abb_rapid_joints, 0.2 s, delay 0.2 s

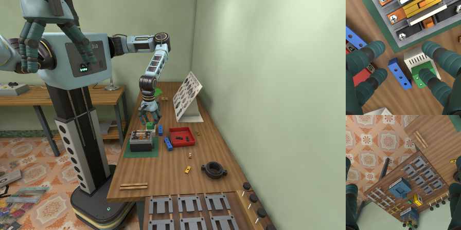R joints 135 62 -100 100 -62 115 144, 400 -299 507, 0 0 -100, 18 98 0, 112, tips 19 -66 131, 19 66 131, -19 66 132, -19 -66 131. L joints 99 25 -123 110 -92 60 -95, 392 73 131, 0 0 -100, -100 -4 0, 39, tips 19 28 131, 19 -28 131, -19 -28 131, -19 27 132. Torso joints 793. Base. Camera 806 -546 582, -36 80 -48, 90 43 3
T_ROB_R: MoveAbsJ [135.3,61.6,-100.0,100.4,-62.4,115.1,143.6], vmax, fine, tool0;
T_ROB_R: g_MoveTo 111.7;
T_ROB_R: Set_thumb [18.7,-65.8,131.1];
T_ROB_R: Set_index [18.6,66.0,131.3];
T_ROB_R: Set_middle [-18.6,66.0,131.6];
T_ROB_R: Set_ring [-18.6,-66.1,131.5];
T_ROB_L: MoveAbsJ [99.0,25.1,-122.9,109.6,-92.0,59.9,-94.9], vmax, fine, tool0;
T_ROB_L: g_MoveTo 38.9;
T_ROB_L: Set_thumb [18.9,27.5,131.1];
T_ROB_L: Set_index [18.6,-27.6,131.3];
T_ROB_L: Set_middle [-18.6,-27.7,131.2];
T_ROB_L: Set_ring [-18.6,27.2,131.7];
Set_torso [792.5];
Set_base [0.0,0.0,0.0];

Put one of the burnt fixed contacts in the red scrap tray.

T_ROB_R: Set_thumb [18.7,-65.8,131.6];
T_ROB_R: Set_ring [-18.6,-65.5,131.3];
T_ROB_L: MoveAbsJ [98.2,24.7,-123.2,108.7,-92.4,59.4,-95.1], vmax, fine, tool0;
T_ROB_L: g_MoveTo 16.3;
T_ROB_L: Set_thumb [18.9,15.5,131.1];
T_ROB_L: Set_index [18.6,-16.0,131.3];
T_ROB_L: Set_middle [-18.6,-15.2,131.2];
T_ROB_L: Set_ring [-18.6,15.2,131.6];
Set_base [0.1,-0.1,0.0];
